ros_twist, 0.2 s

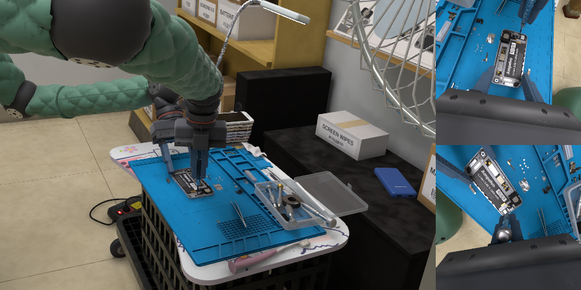R 756 -5 68, 0 0 -100, 100 -8 0, 10. L 729 104 24, 22 -64 -74, -94 -33 1, 57. Base. Camera 645 -1005 618, 14 89 -43, 99 -12 6

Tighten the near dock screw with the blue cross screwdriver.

right_twist: {linear: {x: 0.001, y: 0.000, z: -0.004}, angular: {x: -0.01, y: 0.01, z: -0.20}}
right_gripper: {position: 0.000}
left_twist: {linear: {x: 0.000, y: 0.000, z: 0.000}, angular: {x: 0.00, y: 0.00, z: 0.00}}
left_gripper: {position: 0.057}
cmd_vel: {linear: {x: 0.000, y: 0.000}, angular: {z: 0.00}}
